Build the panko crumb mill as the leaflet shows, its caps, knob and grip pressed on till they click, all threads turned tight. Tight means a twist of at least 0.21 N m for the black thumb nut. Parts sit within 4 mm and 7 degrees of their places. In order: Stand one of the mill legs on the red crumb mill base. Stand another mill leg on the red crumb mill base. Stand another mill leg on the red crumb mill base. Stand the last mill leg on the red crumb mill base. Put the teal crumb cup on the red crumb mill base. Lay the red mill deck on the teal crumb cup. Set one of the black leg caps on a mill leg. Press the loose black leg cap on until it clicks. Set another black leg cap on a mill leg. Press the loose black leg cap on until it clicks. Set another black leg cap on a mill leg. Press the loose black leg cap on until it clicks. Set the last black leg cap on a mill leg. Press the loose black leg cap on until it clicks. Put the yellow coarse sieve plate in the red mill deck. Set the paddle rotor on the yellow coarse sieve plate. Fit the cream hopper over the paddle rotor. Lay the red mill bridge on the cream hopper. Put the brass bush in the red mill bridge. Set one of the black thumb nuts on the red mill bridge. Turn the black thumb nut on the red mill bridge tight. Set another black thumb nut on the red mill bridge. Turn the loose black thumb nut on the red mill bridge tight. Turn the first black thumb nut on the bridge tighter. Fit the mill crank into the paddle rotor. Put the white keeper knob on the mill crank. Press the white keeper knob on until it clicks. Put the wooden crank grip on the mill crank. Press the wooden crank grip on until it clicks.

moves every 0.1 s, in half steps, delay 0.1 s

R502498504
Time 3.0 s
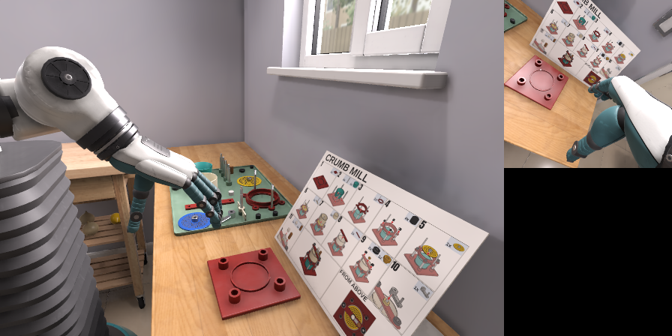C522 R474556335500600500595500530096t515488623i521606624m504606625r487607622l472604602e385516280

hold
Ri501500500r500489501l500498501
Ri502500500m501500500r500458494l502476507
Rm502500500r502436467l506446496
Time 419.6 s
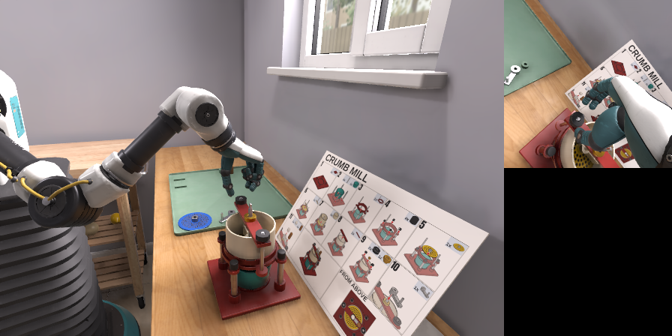C522 R497570391500600500577500564041t515519624i524575625m506575625r490540566l478539559e413563362

hold
hold
R498506501
R498516501
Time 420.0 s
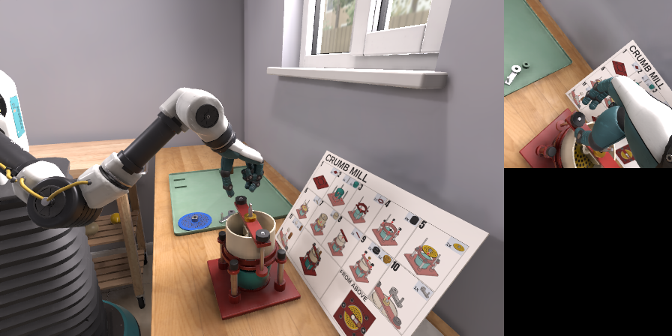C522 R497570392500600500577500564041t515519624i524575625m506575625r490540566l478539559e413564362

R497518499
R498514501
R498512501
R496514502
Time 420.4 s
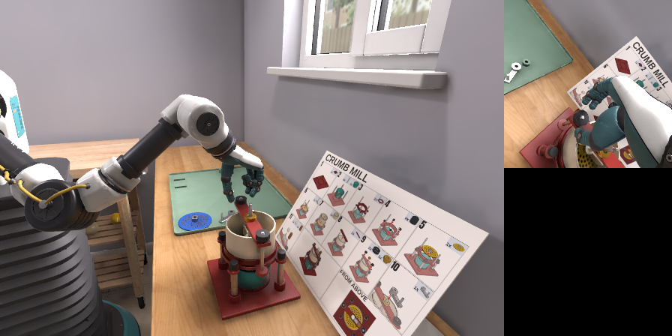C522 R497574391500600500577500564041t515519624i524575625m506575625r490540566l478539559e411565362

hold
hold
R498496501
hold
hold
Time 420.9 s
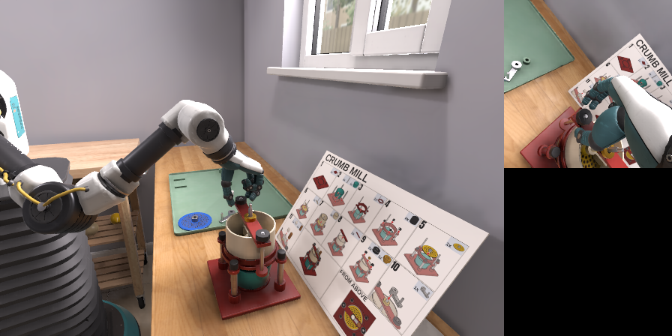C522 R497576391500600500577500564041t515519624i524575625m506575625r490540566l478539559e411566361

Rt500511500i500489500m500488500
hold
Rt500511501i500489500m500489500
R496496502500502500500t500498501m500495500
Rt500503499i500499500m500498499
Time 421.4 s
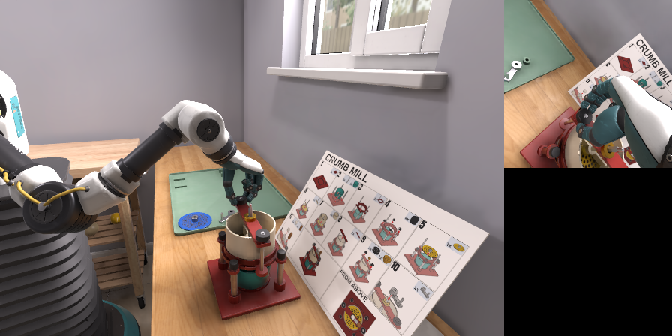C522 R497576391500600500577500563023t515527625i524565625m506564626r490540566l478539559e411566361

R496498502500506500500t501514495i499495498m500493496r500501498l501501498
R498496501500518500500t503526491i498490497m500489495r500500497
R496496502500530500500t503527490i498488496m499487494l501500497
R496494502499534498500t502519494i499491497m499489496r500500497l501500498
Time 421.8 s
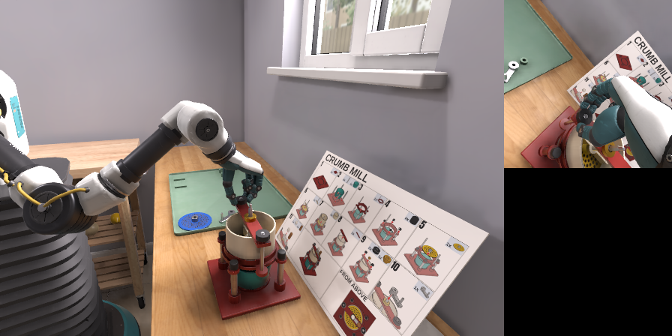C522 R497576391500600500583500556020t515528624i523563625m507564625r490540564l479540558e410567362

R496494502499532498500t503519494r500500497l500500498
R498494501500526500500t505522493i499491497m500487495l500500498
R497496499500522500500t507525491i498490497m500485494r500500497l500500498
R496496500500518500500t508526491l500501498
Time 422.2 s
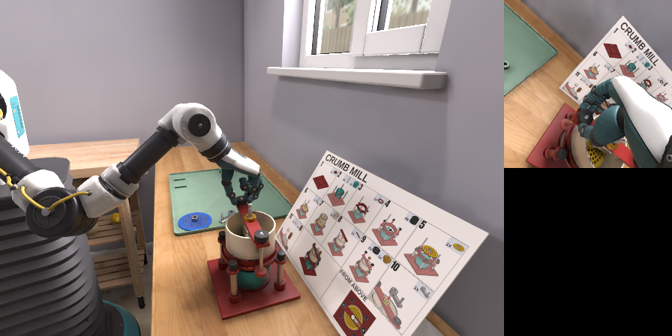C522 R497576392500600500592500538020t511529624i524562625m507565625r490540561l479540555e409570364

R496496500500516500500m499484493r500501497l500501498
R496496502498514501500m498484493r500501497l500501498
R496496502498510501500
R496496502500506500500t509526490i498490496r500501498l500501498
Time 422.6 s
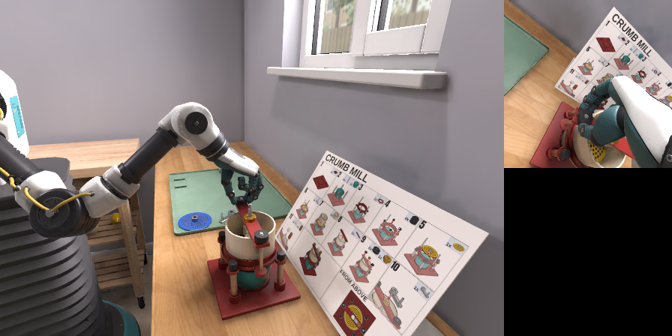C522 R497576392500600500596500528019t512529624i524562625m507564625r490541558l478541552e409571367

hold
hold
Ri498489496r499502499
R498494501500504500500
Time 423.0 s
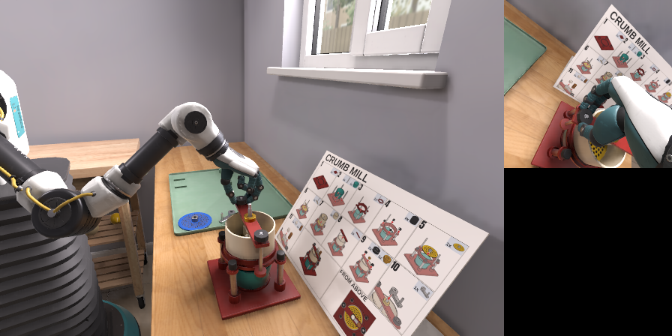C522 R497576392500600500596500527019t513529623i524562625m506564625r490542556l478542551e409571366

R498494501500514500500
R496496502500524500500
R496496502500528500500
R496494500500528500500
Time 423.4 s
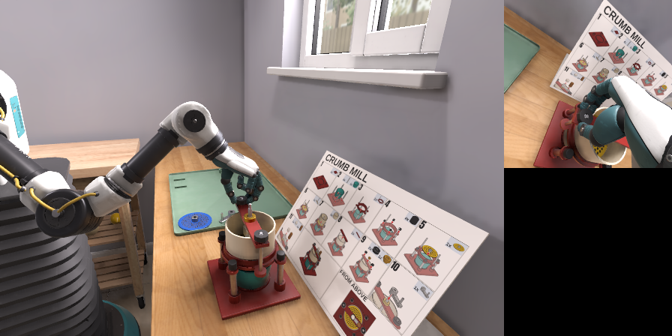C522 R497576392500600500599500514019t514529623i524562625m506565625r490543556l478542551e409573370

R496494500498526501500
R496496502498522501500t509526491
R498496501500518500500
R497494499500514500500
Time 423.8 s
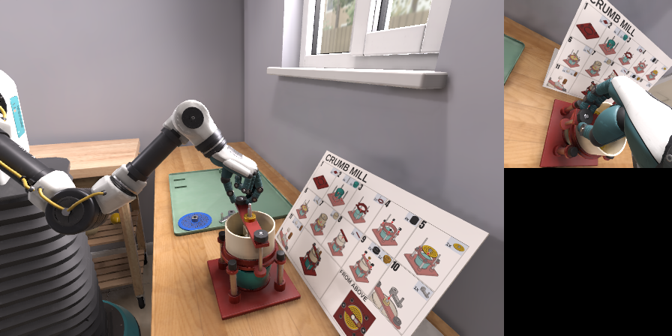C522 R497576392500600500600500499019t514529624i524562625m506565626r490543556l478542551e409574375

R496496500500510500500
R496496502500510500500
hold
hold
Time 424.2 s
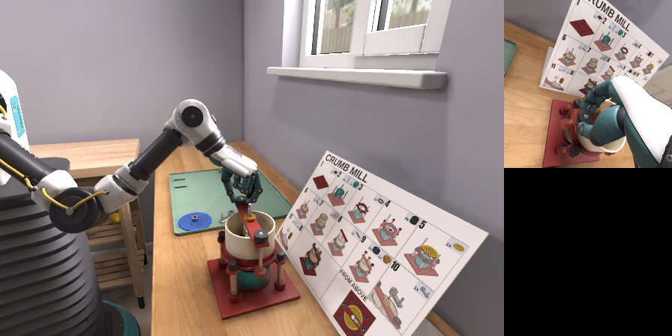C522 R497576392500600500600500493019t514529624i524562625m506565626r490543556l478542551e410574376

hold
R496496500500512500500
R496496500500522500500
R496496502500526500500
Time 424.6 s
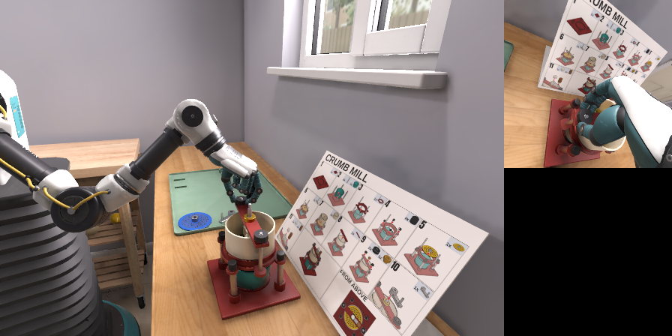C522 R497576391500600500599500486019t514529624i524562625m506565626r490543556l478542551e410575378

R496496502500524500500t510526490m499483492
R498494501500520500500
R498494501500518500500
R496494500500516500500
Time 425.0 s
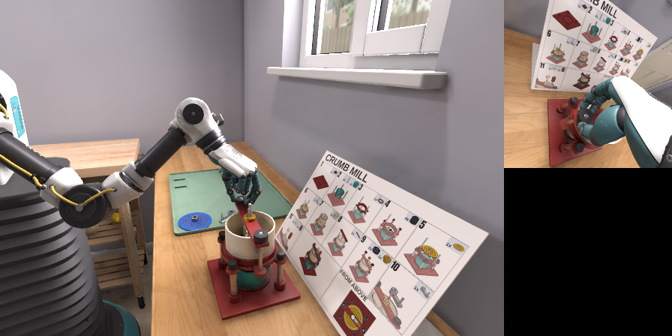C522 R497576392500600500596500472018t514530624i525562625m504563625r490543556l478542551e410575383

R496496500500512500500i497488496m501485493
R496494502498510501500
R496494502498508501500
hold
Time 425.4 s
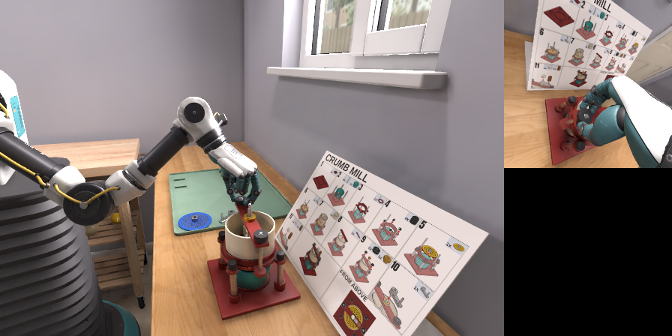C522 R497576392499600500594500466018t514530624i525562625m506564625r490543556l478542551e411575385

hold
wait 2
R496496500499512498500
R496496500499522498500
R496494502500524500500
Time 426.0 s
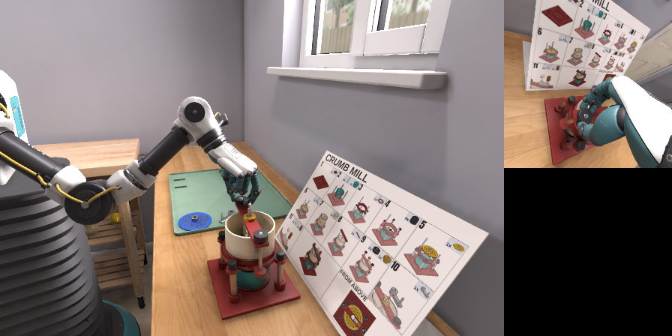C522 R497576391500600500592500461018t514530624i525562625m506564625r490543556l478542551e411575387

R498494501500522500500
R498494501500520500500
R496494500500516500500
R496496500500512500500
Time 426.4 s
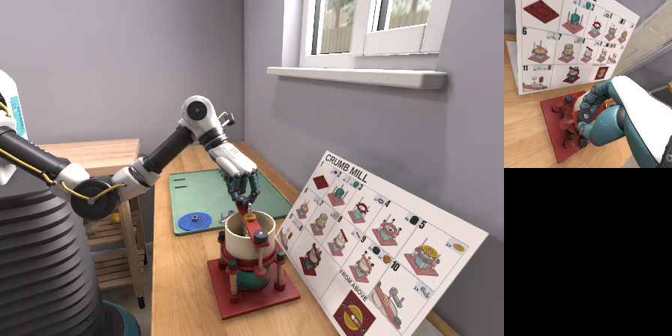C522 R497576392500600500586500449018t514530624i525562625m506564625r490543556l478542551e412574391

R496496500500510500500
hold
hold
R496494502500512500500t511526490i496487495
